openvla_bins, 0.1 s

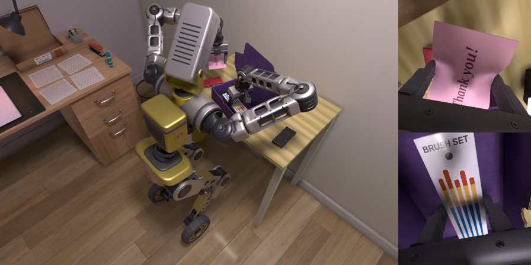R 182 -148 1277, -8 48 87, -89 35 -28, 55. L 90 -363 1364, 5 66 75, 99 -11 3, 83. Base. Camera 940, -1 -63 -77

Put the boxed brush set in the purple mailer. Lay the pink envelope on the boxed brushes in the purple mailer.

128 131 131 128 128 128 119 128 128 128 128 128 128 191 128 128 128
